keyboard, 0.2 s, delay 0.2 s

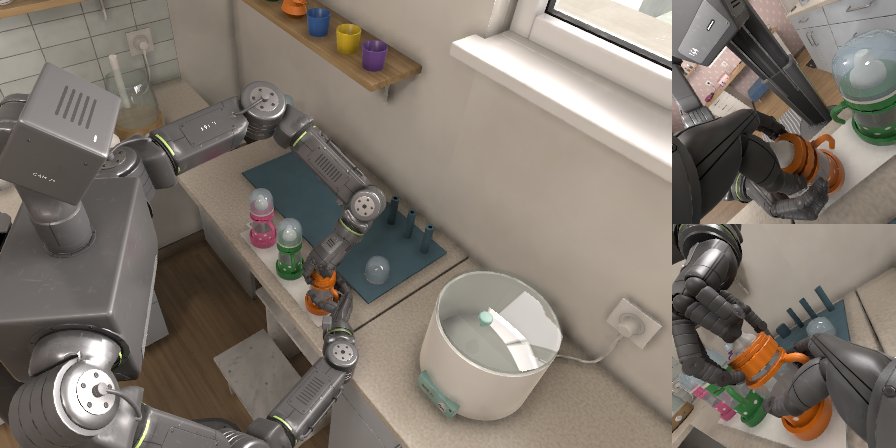R 17 956 720, -64 14 76, 77 0 64, 51, tips 13 8 105, 18 72 105, 3 72 105, -10 72 102, -23 69 92. L 16 905 723, 0 100 -1, 83 0 56, 53, tips 13 -6 105, 21 -71 105, 6 -71 105, -8 -35 47, -18 -35 43. Base. Camera 1028, 4 72 69, 100 -5 0

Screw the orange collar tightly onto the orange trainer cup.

R> x14 L> x13 thumb 0 20 2 index 2 -12 1 middle 0 -10 2
